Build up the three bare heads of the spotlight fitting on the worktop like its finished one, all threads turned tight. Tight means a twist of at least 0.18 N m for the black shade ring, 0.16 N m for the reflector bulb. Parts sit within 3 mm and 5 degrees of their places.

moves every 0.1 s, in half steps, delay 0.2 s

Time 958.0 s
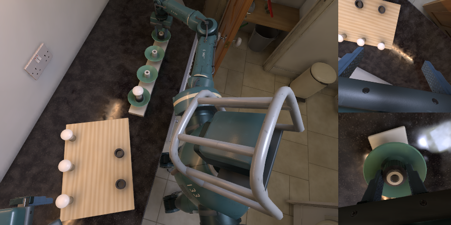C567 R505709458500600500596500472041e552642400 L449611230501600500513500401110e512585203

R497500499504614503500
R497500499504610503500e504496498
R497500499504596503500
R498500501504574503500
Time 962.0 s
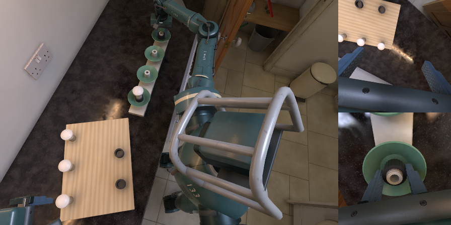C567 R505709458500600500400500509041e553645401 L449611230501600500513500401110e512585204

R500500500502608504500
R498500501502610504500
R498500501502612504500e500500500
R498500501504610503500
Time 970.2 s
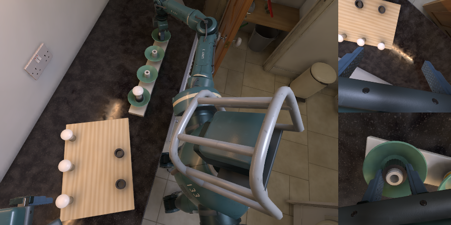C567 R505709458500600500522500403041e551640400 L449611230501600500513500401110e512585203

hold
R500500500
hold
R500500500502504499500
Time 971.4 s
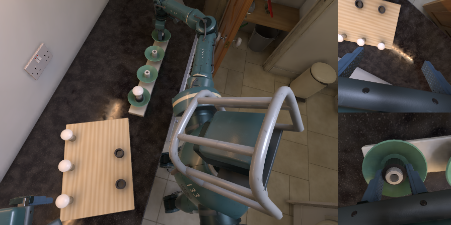C567 R504709458500600500486499401041e551639400 L449611230501600500513500401110e512585203

hold
hold
R501500497500500500500
hold
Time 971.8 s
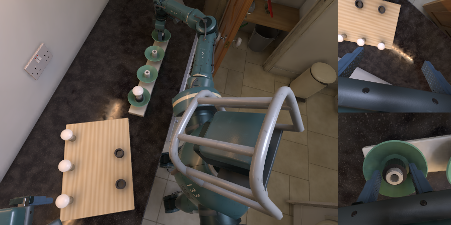C567 R505709458500600500484500401053e551639400 L449611230501600500513500401110e512585203

hold
hold
R499480498
R497456495498496501500e508496498
R483434482500480500500e511490496
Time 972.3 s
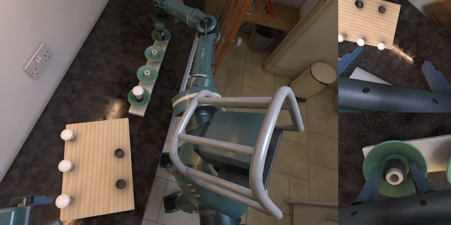C567 R505709458500600501483501401054e551639400 L449611230501600500513500401110e512585203

R468430463500460500500e511486496
R446460434499434498500
R431494410499410498500
R423512396499398498500
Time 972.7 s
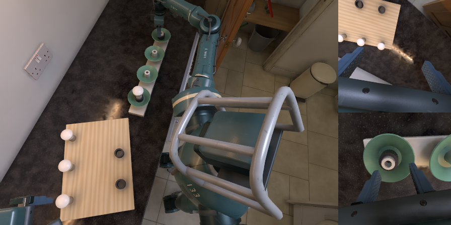C567 R501697454500600500498500400054e553637399 L449611230501600500513500401110e512585203

R427512392497396499500e495508503
R432514387497396499500e489514506
R435512385499396498500e483516507
R439514383499398498500
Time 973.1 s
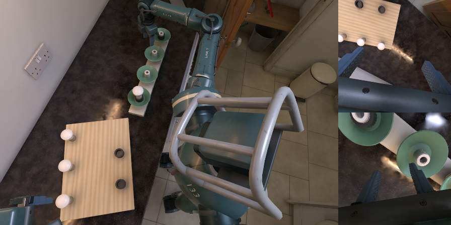C567 R487697433500600500563500422054e553636399 L449611230501600500513500401110e512585204

R442514381499398498500
R448514380497398499500
R452512378497398499500
R456512378499398498500
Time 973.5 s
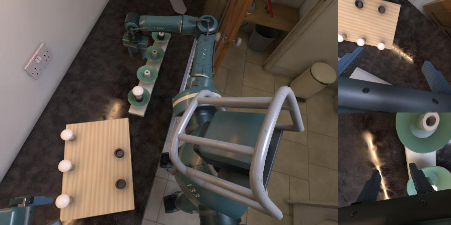C567 R475699411500600501598500478054e548639401 L449611230501600500513500401110e512585203

R462514375499398498500
R468514378499400498500
R471512379499398498500
R475512379499398498500
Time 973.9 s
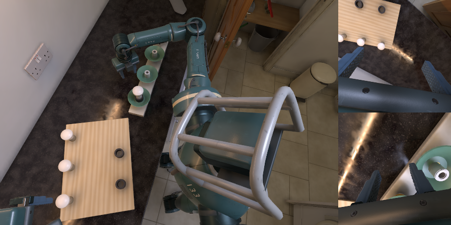C567 R465702382500600501580499560054e537644402 L449611230501600500513500401110e512585203

R479512377497398499500
R483512377497400499500
R487512380500400500500e408544468
R490512380500398500500e409538463
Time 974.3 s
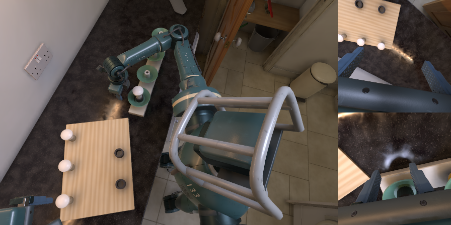C567 R460705356500600500517500599054e520653400 L449611230501600500513500401110e512585203

R495510382500398500500e408534452
R499512385499398498500
R501512385497398499500
R505512388498398501500
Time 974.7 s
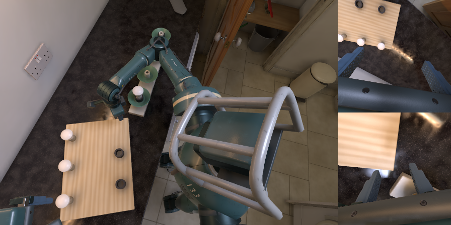C567 R458707331500600501445499583054e500662392 L449611230501600500513500401110e512585203

R509512391500398500500
R510510397500402500500
R510510406500408500500
R509508429498428501500
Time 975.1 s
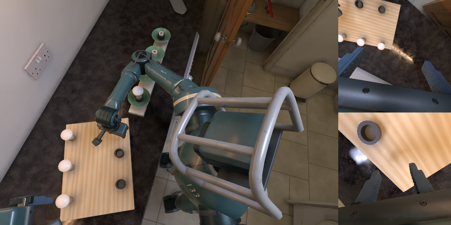C567 R459709310500600500405500531054e483669377 L449611230501600500513500401110e512585204

R508506452498452501500
R504502477500476500500
R501500493
R500500500
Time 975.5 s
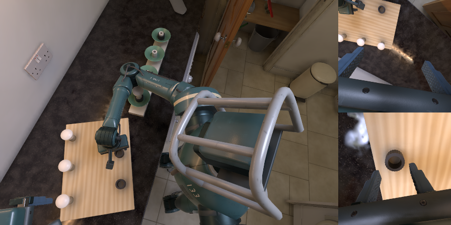C567 R461711292500600500405500469054e474671364 L449611230501600500513500401110e512585204

hold
hold
Re497480504
Re495458512
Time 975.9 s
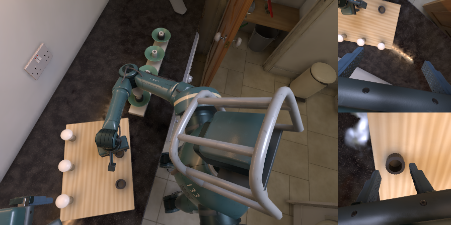C567 R461711291500600501406500466054e473671363 L449611230501600500513500401110e512585204

Re494450510
R500500500e495452507
Re496460505
hold
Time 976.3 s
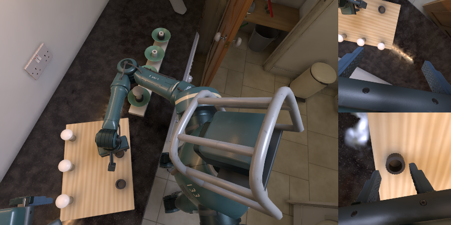C567 R461711291500600501406500466054e472665365 L449611230501600500513500401110e512585203

hold
hold
R500512500497498499500
R498526501
